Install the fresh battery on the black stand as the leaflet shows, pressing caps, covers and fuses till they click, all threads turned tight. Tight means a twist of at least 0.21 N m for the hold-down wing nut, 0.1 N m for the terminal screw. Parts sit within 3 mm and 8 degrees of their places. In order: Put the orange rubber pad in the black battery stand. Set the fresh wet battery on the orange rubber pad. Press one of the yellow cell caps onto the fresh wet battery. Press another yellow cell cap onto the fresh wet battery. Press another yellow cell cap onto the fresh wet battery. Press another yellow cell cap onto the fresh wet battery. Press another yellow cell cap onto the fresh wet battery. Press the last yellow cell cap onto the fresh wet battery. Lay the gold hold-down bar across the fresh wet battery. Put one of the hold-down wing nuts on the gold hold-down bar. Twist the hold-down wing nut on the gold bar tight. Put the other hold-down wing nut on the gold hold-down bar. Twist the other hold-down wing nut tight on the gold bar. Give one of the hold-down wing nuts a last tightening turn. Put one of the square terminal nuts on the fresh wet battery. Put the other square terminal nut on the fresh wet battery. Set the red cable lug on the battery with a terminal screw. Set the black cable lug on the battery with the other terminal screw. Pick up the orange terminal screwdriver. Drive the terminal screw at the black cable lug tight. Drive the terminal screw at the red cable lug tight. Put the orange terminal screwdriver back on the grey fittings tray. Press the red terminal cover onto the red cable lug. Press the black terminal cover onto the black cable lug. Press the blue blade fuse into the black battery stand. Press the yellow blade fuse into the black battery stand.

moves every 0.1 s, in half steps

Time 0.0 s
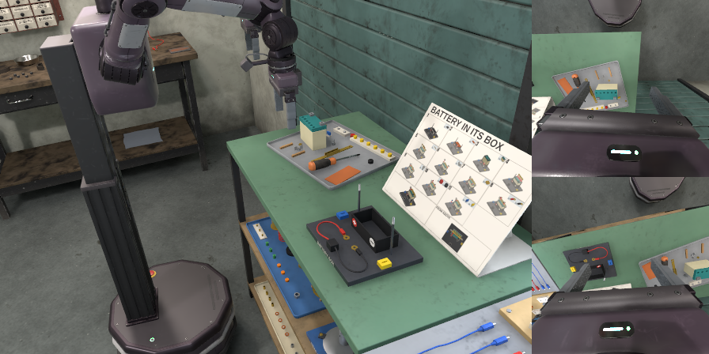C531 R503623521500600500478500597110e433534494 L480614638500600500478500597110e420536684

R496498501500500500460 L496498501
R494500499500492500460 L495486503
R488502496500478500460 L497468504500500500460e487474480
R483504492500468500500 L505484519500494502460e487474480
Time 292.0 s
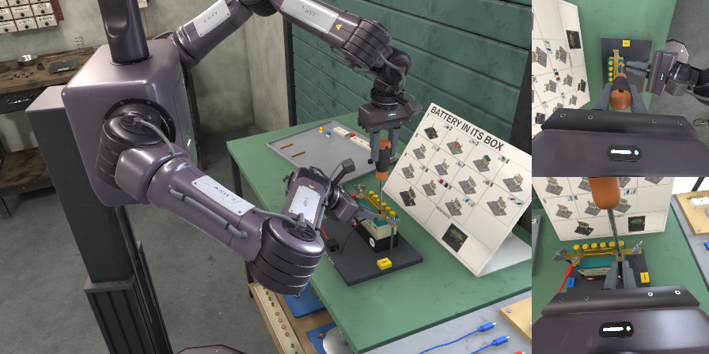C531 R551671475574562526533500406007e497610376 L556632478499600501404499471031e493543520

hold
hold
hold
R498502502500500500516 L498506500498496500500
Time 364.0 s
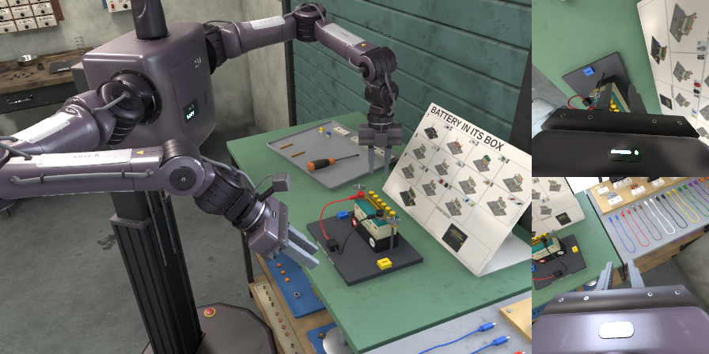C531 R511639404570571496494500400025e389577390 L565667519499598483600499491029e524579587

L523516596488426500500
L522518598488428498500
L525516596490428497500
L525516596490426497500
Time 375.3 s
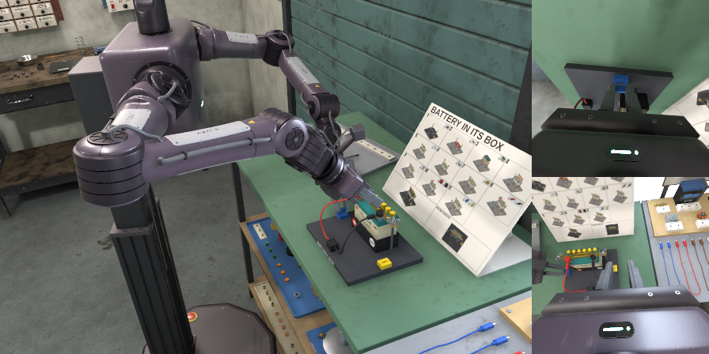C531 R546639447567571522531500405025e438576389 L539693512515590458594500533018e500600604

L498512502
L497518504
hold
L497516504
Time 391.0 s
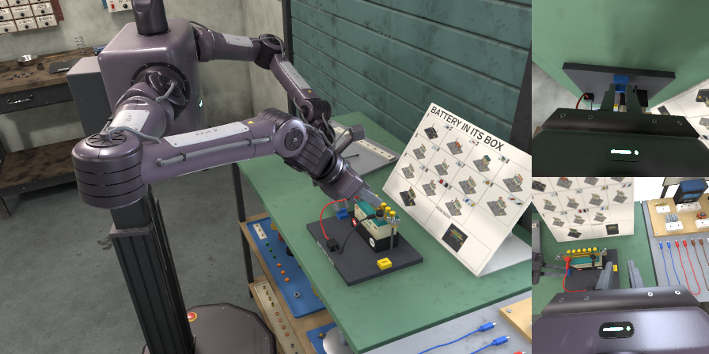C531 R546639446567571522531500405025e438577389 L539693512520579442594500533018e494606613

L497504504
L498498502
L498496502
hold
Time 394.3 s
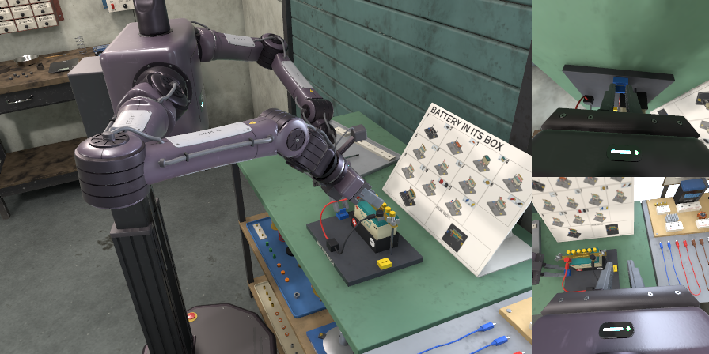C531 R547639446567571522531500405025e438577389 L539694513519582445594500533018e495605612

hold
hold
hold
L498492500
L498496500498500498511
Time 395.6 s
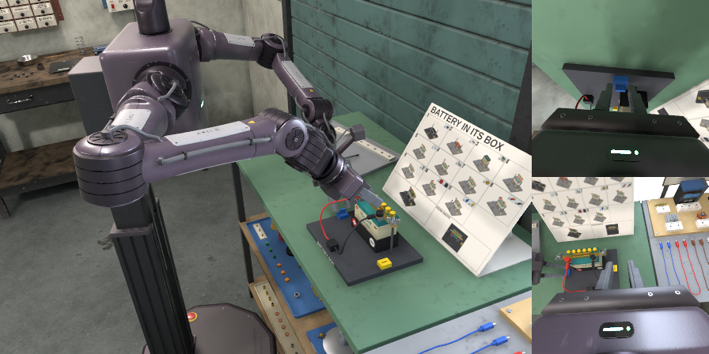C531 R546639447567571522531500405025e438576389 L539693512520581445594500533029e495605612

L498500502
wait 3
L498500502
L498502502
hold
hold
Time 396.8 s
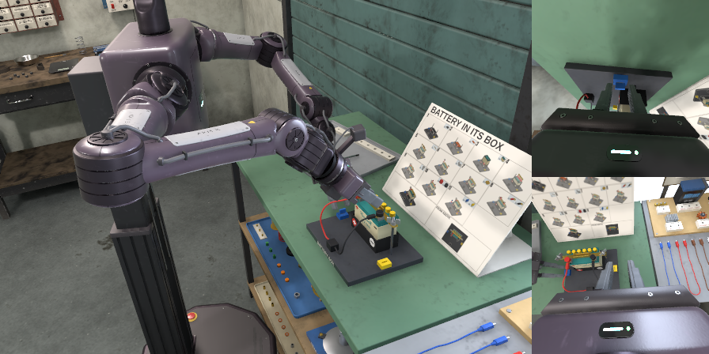C531 R546639446567571522531500405025e438576389 L539692513520581445594500534029e494604613

L495478509500500500471
L500486502504500501500
L501494492508500503500e518486476
L502498486510500503500
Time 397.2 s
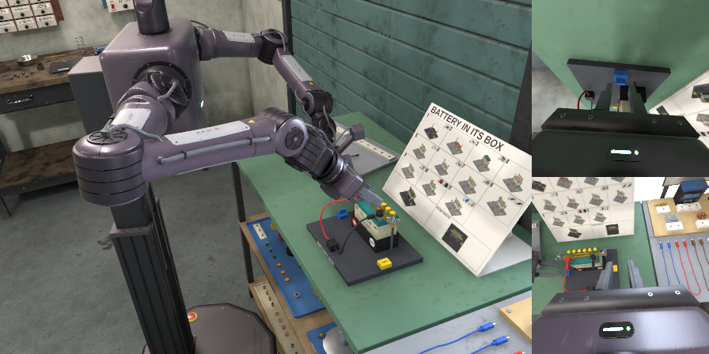C531 R546639447567571522531500405025e438576389 L539689513519584448594500533022e496601612

L504496486510500503500
L504496488508500503500
L501496490508500503500
L499498496506500501500
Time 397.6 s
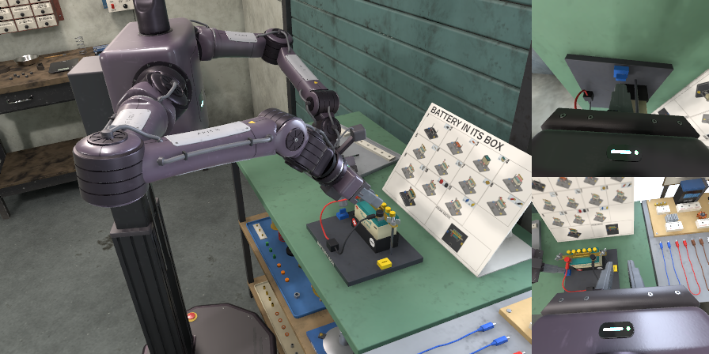C531 R546639446567571522531500405025e438576389 L540688510517587454594500533000e499600606

L498500500
L497508504
L497514504
L497516504
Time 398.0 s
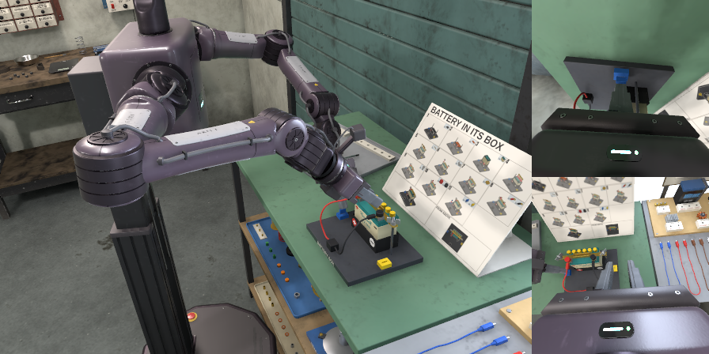C531 R546639447567571522531500405025e438576389 L540690510517587454594500534000e499601605

L497512504
L495512505
L495516507
hold
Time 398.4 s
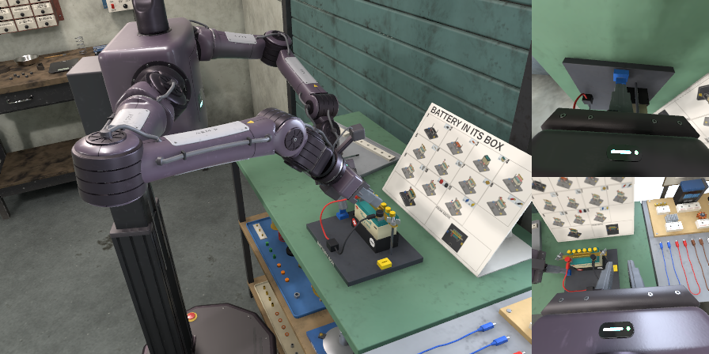C531 R546639447567571522531500405025e438576389 L540691510517587454594499533000e499601606

hold
hold
L495524507
L492532511
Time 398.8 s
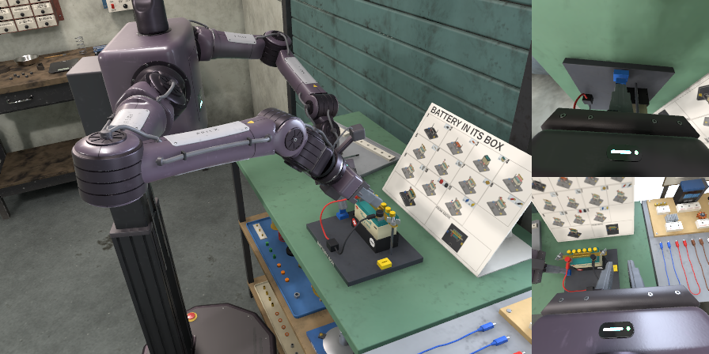C531 R546639447567571522531500405025e438576389 L539691510518586453594499533000e499601606

L492542513
L492548515
L492548515
L492548515
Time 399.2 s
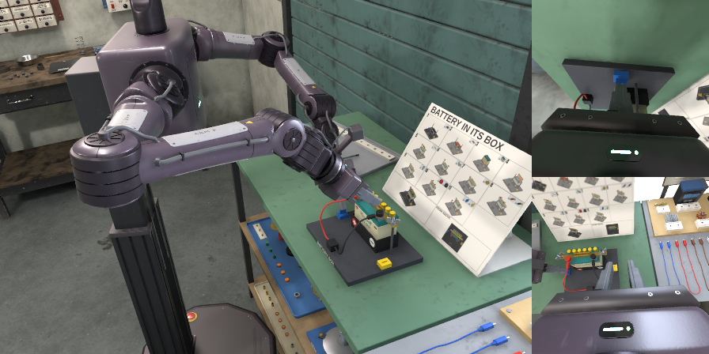C531 R545639446567571522531500405025e439577389 L539691511519585452594499533000e498602607

hold
hold
L493534509
L495520505
L495508503
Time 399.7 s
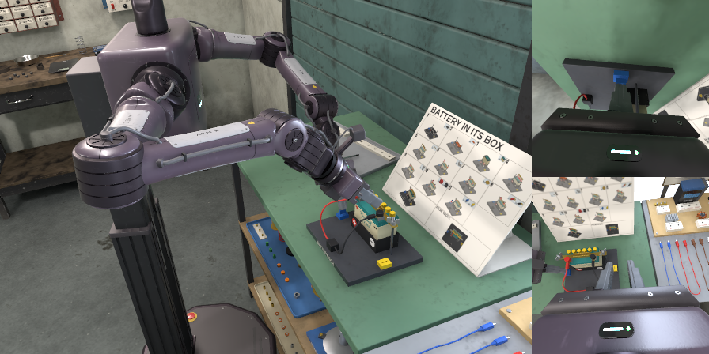C531 R546639446567571522531500405025e439577389 L539691510517587453594499533000e498602606

L498496502e508488489
L495486505
L493478509
L493482509
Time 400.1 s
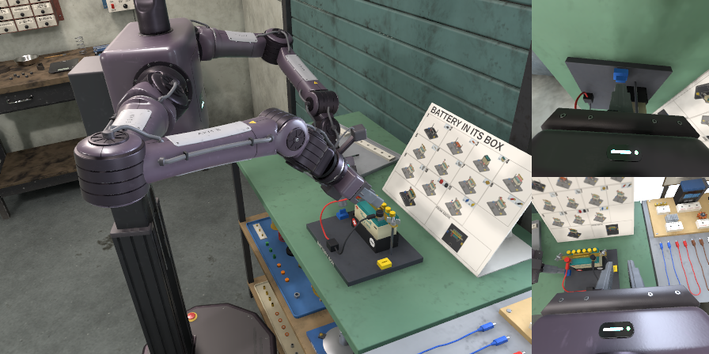C531 R546639447567571522531500405025e438576389 L539689512517587454594499534000e499600607

hold
hold
hold
hold
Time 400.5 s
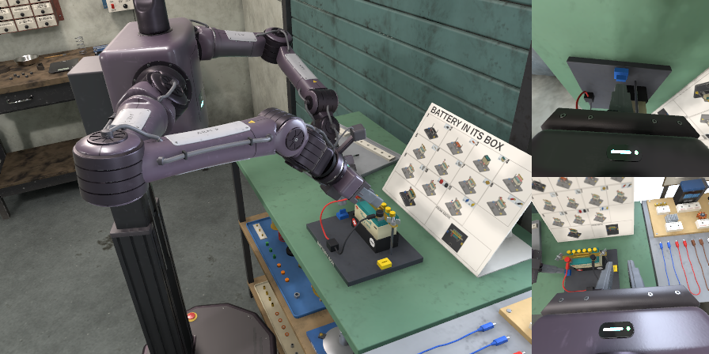C531 R546639446567571522531500405025e438576389 L539688512517587454594499534000e499599607

hold
L495500507498500500529
L494502511494500499500
L494504513494500499500
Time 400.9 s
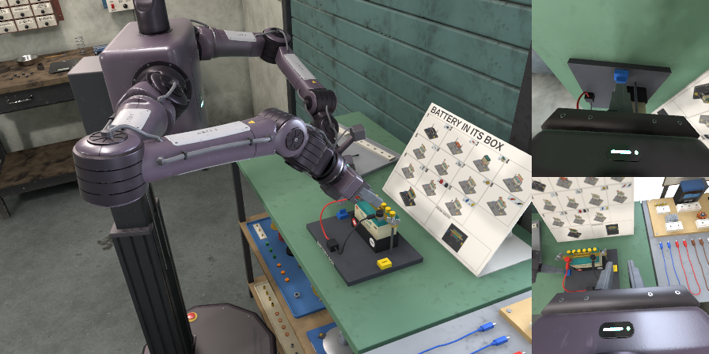C531 R546639446567571522531500405025e438576389 L538689513517586452594500534000e498600609

L494504513494500499500
L494504513494500497500
L494504511494500497500
L495502507
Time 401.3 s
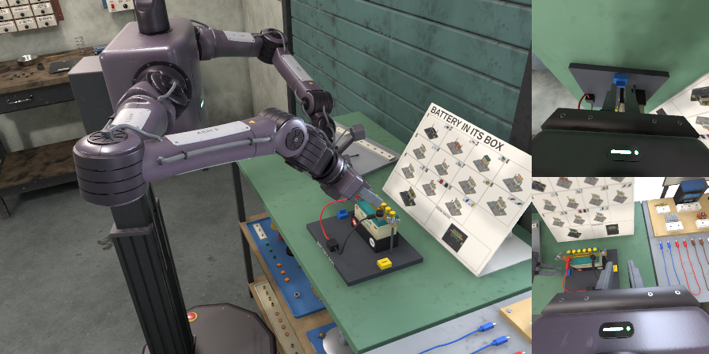C531 R546639447567571522531500405025e438576389 L538690515518584449594500534021e495601613

hold
L498498502
L498500500
L501506496
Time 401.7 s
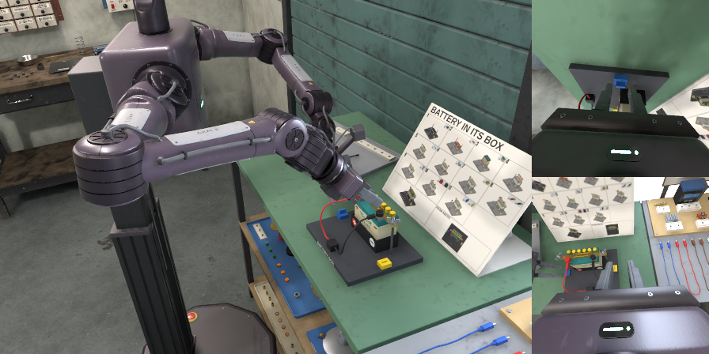C531 R546639446567571522531500405025e438576389 L538690515518584449594500534029e495601613

L501514492
L501518490
L501518492
L501510496
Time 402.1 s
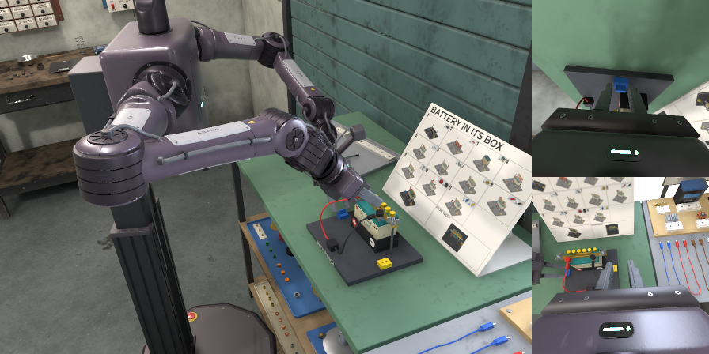C531 R546639446567571522531500405025e438576389 L538694513518584449594500533029e496604610

hold
hold
L498498502498500500471
hold
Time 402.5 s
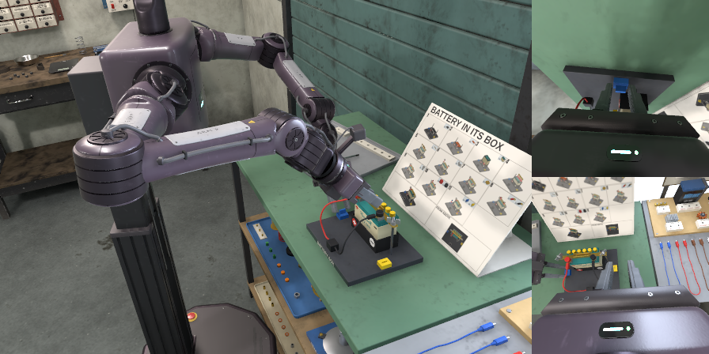C531 R546639447567571522531500405025e438576389 L538694513518584448594500533029e496604610

L498498502500500500500
hold
hold
hold
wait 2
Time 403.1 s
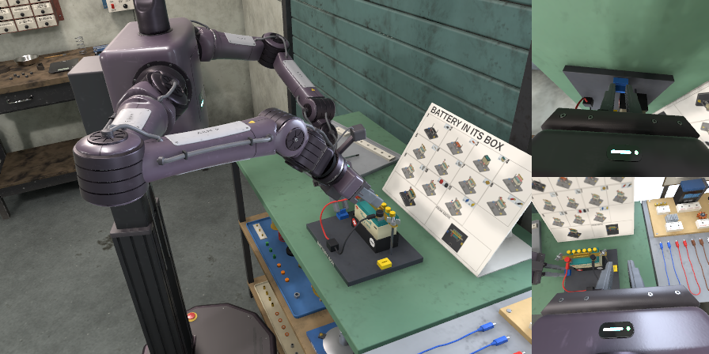C531 R546639447567571522531500405025e438576389 L539694513518584449594500534018e496604610

L498500502506500503500
L498500500512500504500
L498500500516500504500
L498500502515500506500
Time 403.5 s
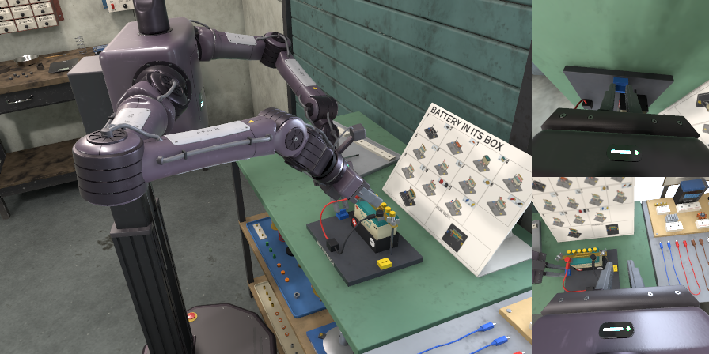C531 R546639447567571522531500405025e438576389 L539694512516588455594500534018e498602606

L497508504
L495514507
L495522509
L494530511
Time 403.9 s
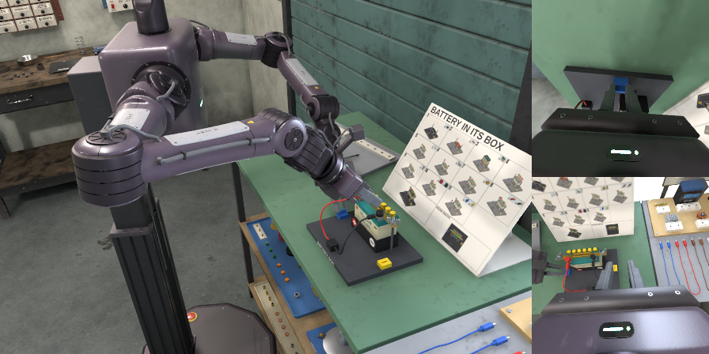C531 R546639446567571522531500405025e438576389 L539694512515589457594500534018e499602605

Le504506488
L494532511
hold
hold
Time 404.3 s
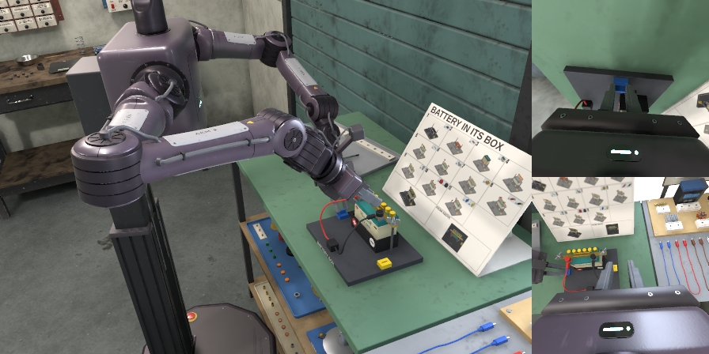C531 R546639446567571522531500405025e439577389 L539694512515588456594500533018e499602605

L495520507504500501500
L497510506500500500500
L498500502
L498492500
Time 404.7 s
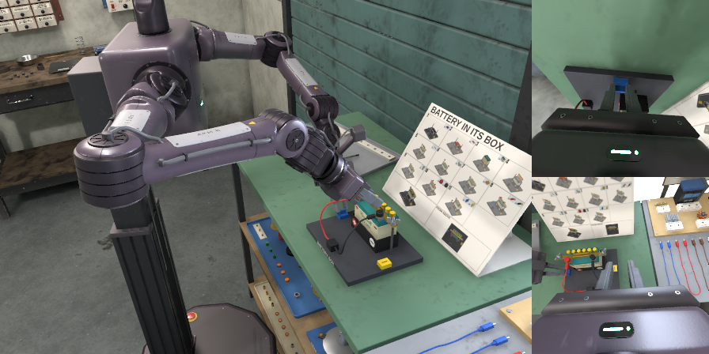C531 R546639446567571522531500405025e438577389 L539694512515588455594501533018e499602606

hold
L498490500
hold
hold
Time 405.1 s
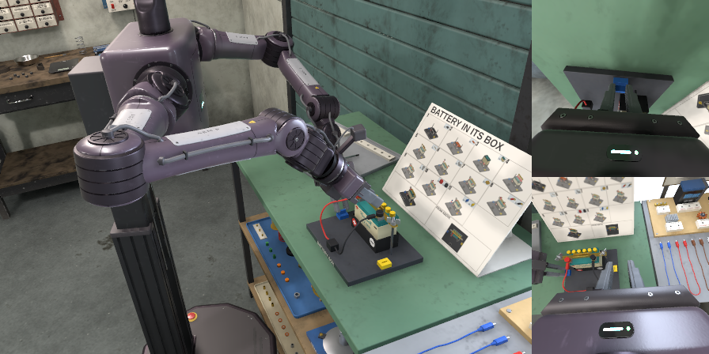C531 R546639447567571522531500405025e438576389 L539694512515589457594500533018e499602605

L498494500
L498498500498500500511
hold
L498500500
hold
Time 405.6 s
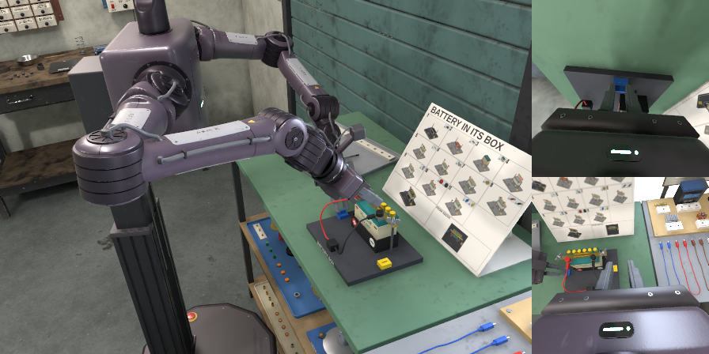C531 R546639447567571522531500405025e438576389 L539694512515589457594501533018e499602605

hold
hold
hold
hold
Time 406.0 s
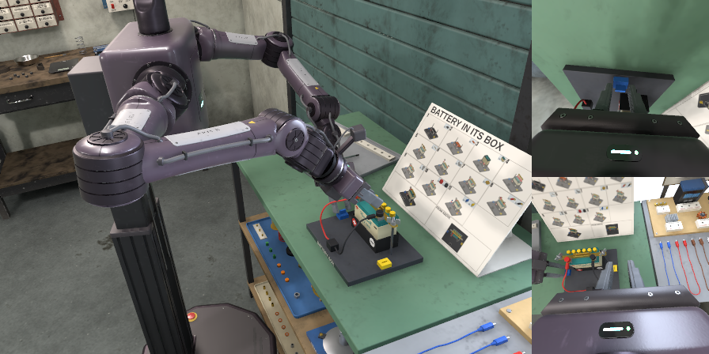C531 R546639446567571522531500405025e438576389 L539694512515589456594501533029e499602605

hold
hold
hold
L494480511
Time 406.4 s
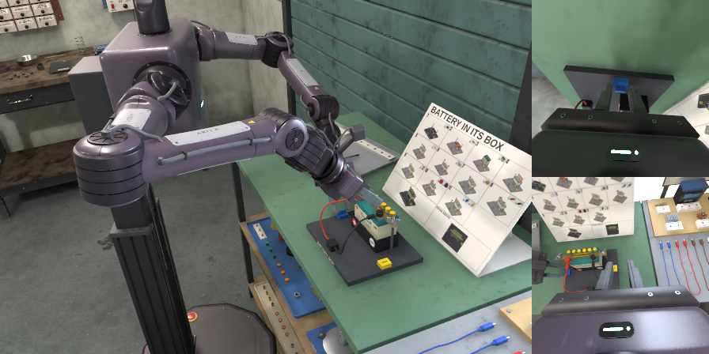C531 R546639446567571522531500405025e438576389 L539694512515589456594501533029e499602605

L491460521
L489444533
L486438544500502500500e486462542
L486452569504512501500e481460546
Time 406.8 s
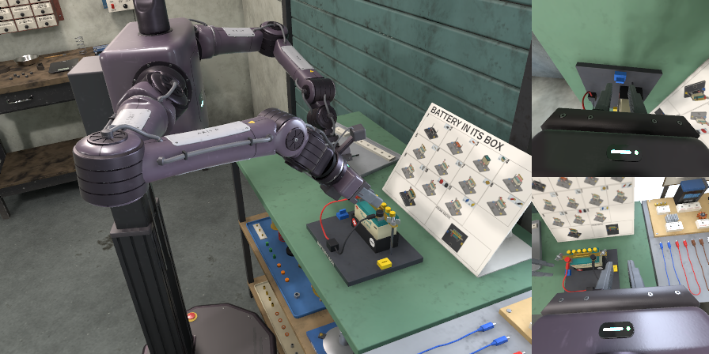C531 R546639447567571522531500405025e438576389 L537683519515589456594501533029e496596613

L491474594510522501500e477462545
L495494608514530504500e481466536
L496504611516532504500e484472528
L498510611518532503500e483474522
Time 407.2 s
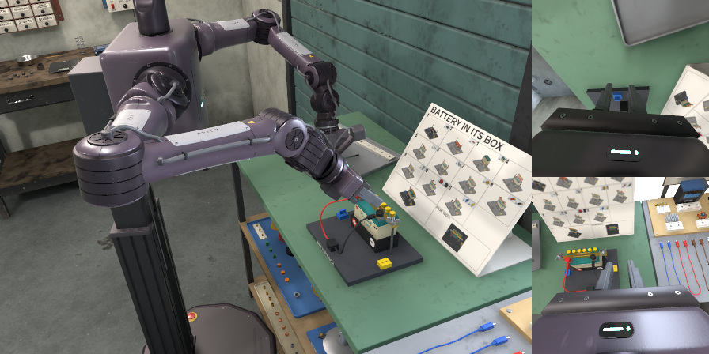C531 R546639447567571522531500405025e438577389 L536681544504593464599500510029e491588623

L498508611518532501500e487476518
L498508611516532500500e488474516
L496510613516532500500
L498508613516532498500
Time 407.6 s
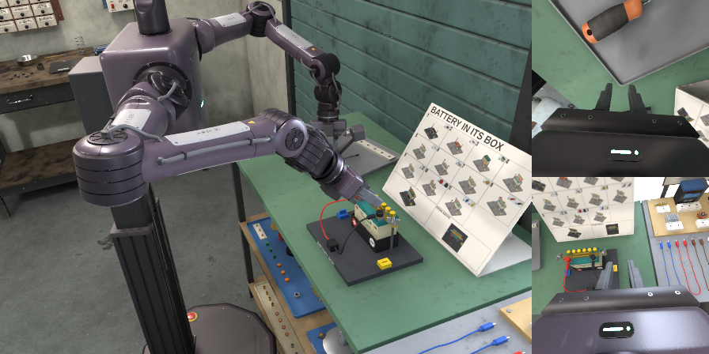C531 R546639447567571522531500405025e438576389 L535683568496597476599500486029e487583627

L500508611517532496500
L502508611517532494500
L500506611517532494500
L500508611515532494500e486486510
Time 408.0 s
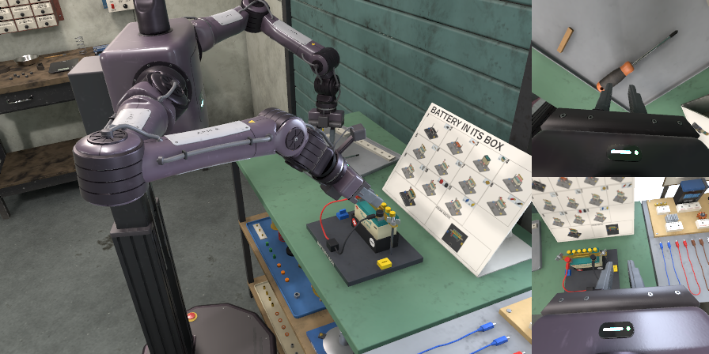C531 R546639447567571522531500405025e438576389 L536685592495599489593500462029e483580632

L502508611515532494500e484492514
L503506609515532492500e479504517
L503506609516532490500e473512522
L503506609514532490500e466514527
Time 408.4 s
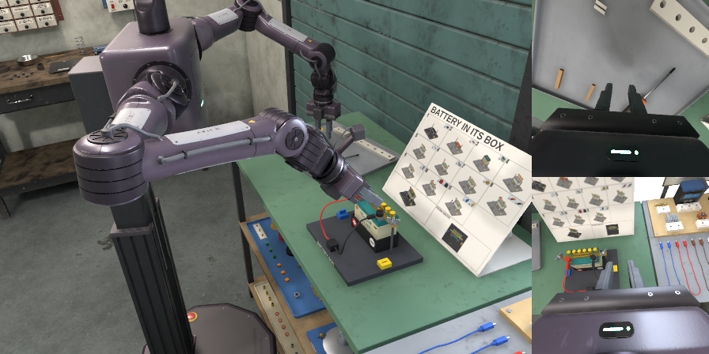C531 R546639447567571522531500405025e438576389 L537687616500600501581500441029e477579637

L503506609514532490500e464516527
L503508609512532490500e464514525
L505508608512532488500
L505504606512532486500
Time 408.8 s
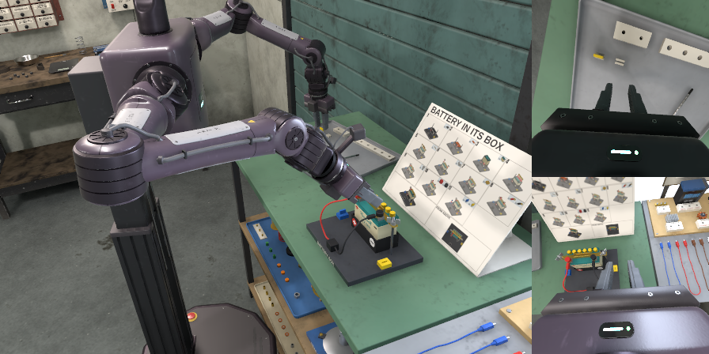C531 R546639447567571522531500405025e438576389 L538689641510599508564500423029e468582642

Re506508499 L504504598510530487500e467514518
L503508575507524491500
L501512549505516493500
L501508522
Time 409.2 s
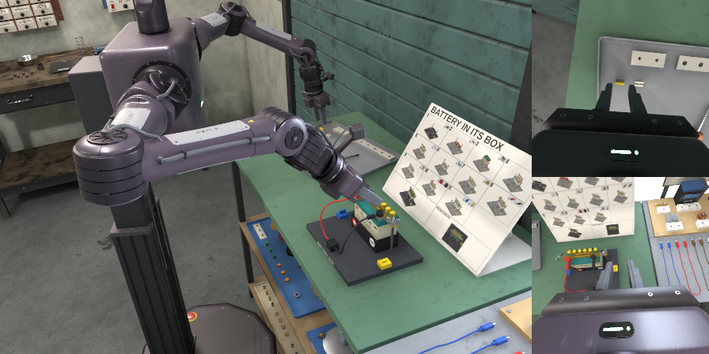C531 R546639447567571522531500405025e438577389 L539691655517598511551500414029e462584645

hold
hold
hold
hold
hold
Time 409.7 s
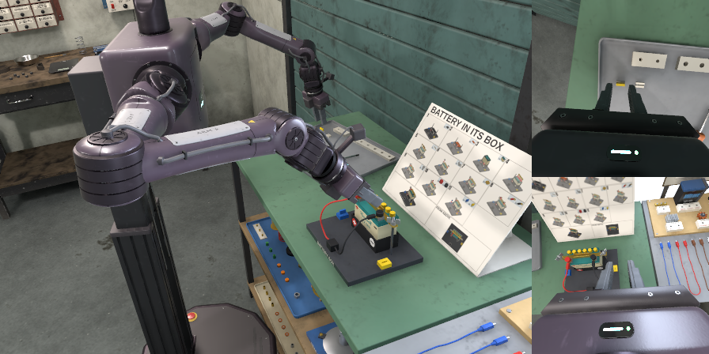C531 R546639447567571522531500405025e438577389 L539691655518598511552500414029e462585645

L498498498
hold
hold
hold
L498516498
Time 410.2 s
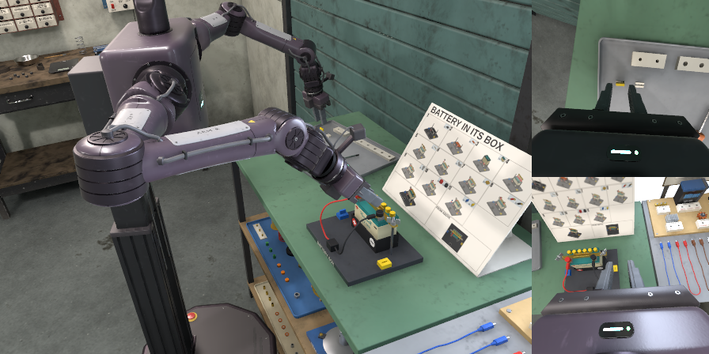C531 R546639447567571522531500405025e438577389 L539691655518598511552500414029e462585645

L500534498
L500540500
L498532500
L498518500
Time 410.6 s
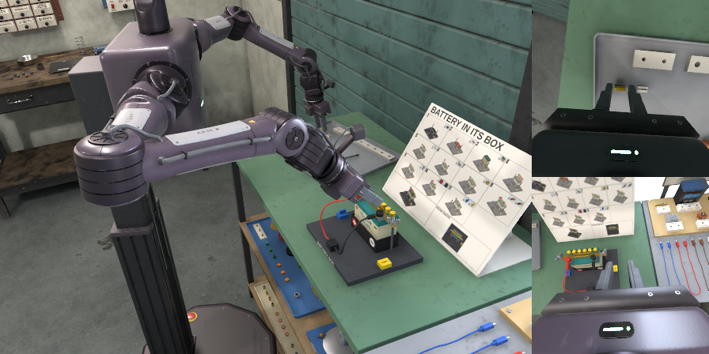C531 R546639447567571522531500405025e438577389 L540699655517598511552500414029e466588644

hold
hold
L496496497500502500471
hold
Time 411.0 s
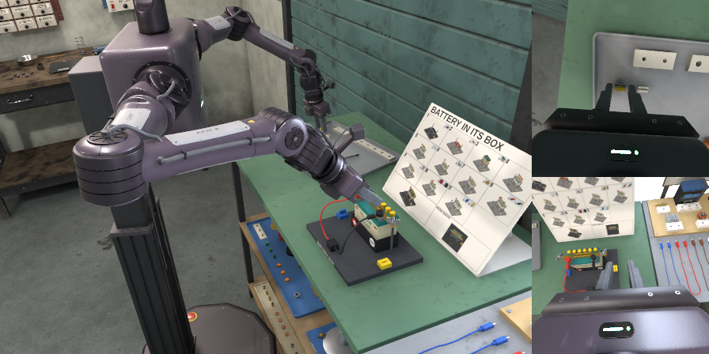C531 R546639447567571522531500405025e438577389 L539699655518598511551500414029e466588643

L498498500500500500500
hold
hold
hold
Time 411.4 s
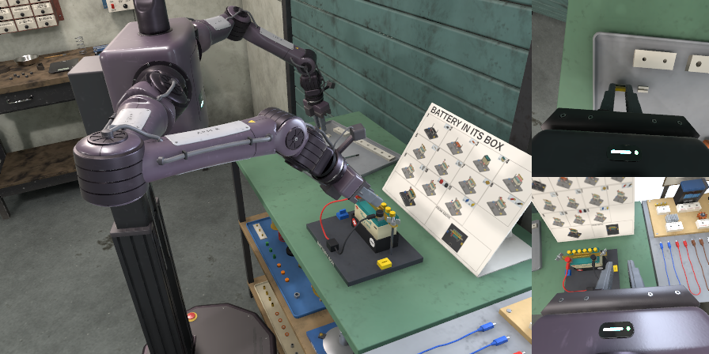C531 R546639447567571522531500405025e438577389 L540699655518598511551500414018e466588643

hold
hold
L498476498
L499452494500498500500
L500432472500488500500
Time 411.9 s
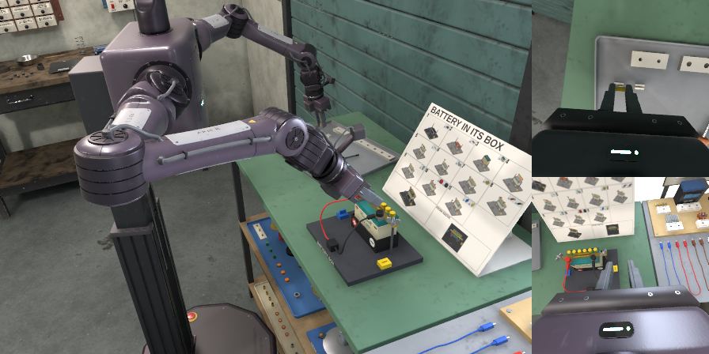C531 R546639447567571522531500405025e438577389 L540693654517598511553500415018e464586644

L502428446500476500500
L508442418500466500500
L508464402500460500500e539488479
L509474394500456502500e555488471
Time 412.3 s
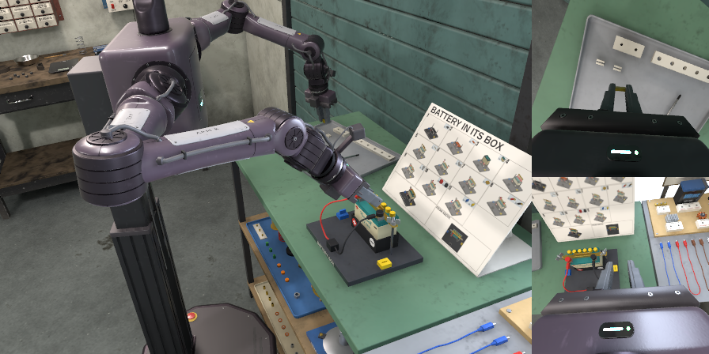C531 R546639447567571522531500405025e438577389 L541682636514598515573500432018e465583644

L509476394500454500500e559492466
L507478394500454500500
L507478396500456500500
L507476394500456500500
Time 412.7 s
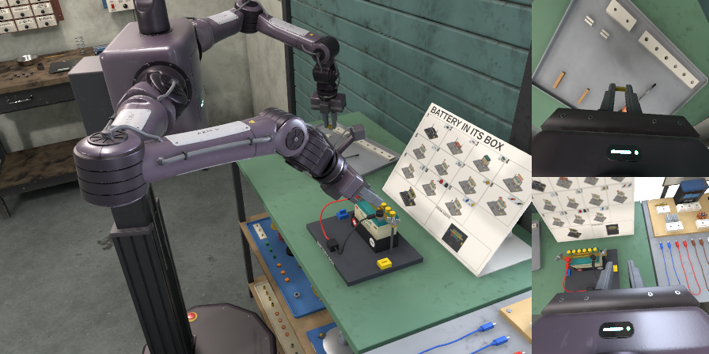C531 R546639447567571522531500405025e438577389 L544678615509598519590500456018e478581636

L507476394500454500500e570482435
L507478394500454502500e572460421
L507476394500454502500e567454413
L507476394500454500500e560458405
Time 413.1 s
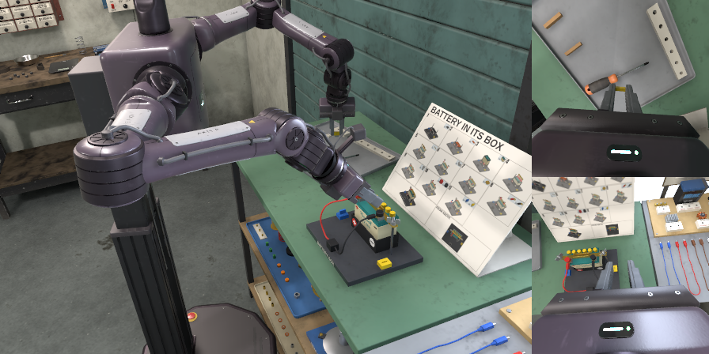C531 R546639447567571522531500405025e438577389 L546672589501598521600501493018e493575620

L507476396500454500500e550464404
L507476396498454500500e542470401
L507476396498454500500e534478402
L506476398500456500500e526482401
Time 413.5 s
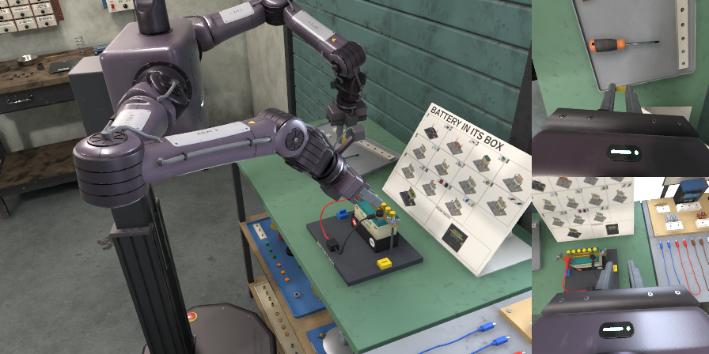C531 R546639446567571522531500405025e438577389 L548667565494598520596501528018e502568599

L507476396500456500500e521488398
L507476396500456498500e515496397
L506478398498458498500e508500400
L504482416498464500500e500498411
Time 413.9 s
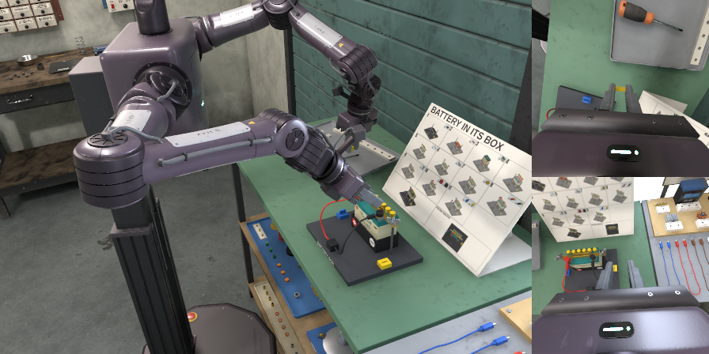C531 R546639446567571522531500405025e438577389 L550662542488598517582500557018e505565578

L503484438498472500500e498502429
L501490468500484500500
L497498493500496500500
hold
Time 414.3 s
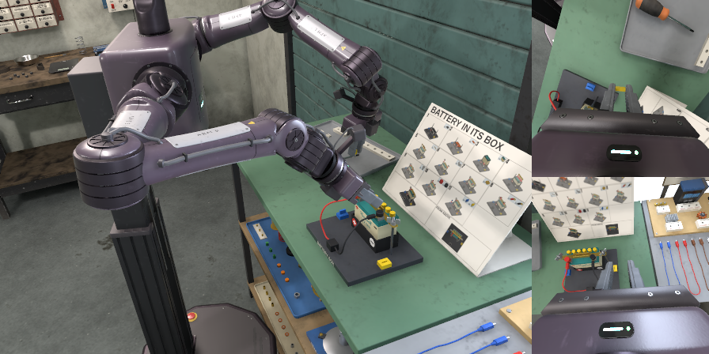C531 R546639446567571522531500405025e438577389 L551661536486598516576500565018e505565569

hold
hold
hold
L495498503
